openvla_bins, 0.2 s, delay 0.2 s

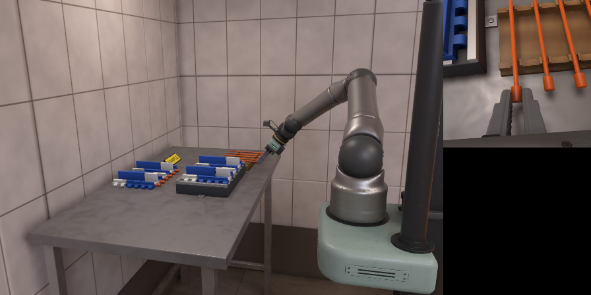R 170 57 1654, -59 71 38, 31 -23 92, 11. Base. Camera 507, -2 -97 -24

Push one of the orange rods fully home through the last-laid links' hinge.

149 108 104 125 127 128 1 128 128 128
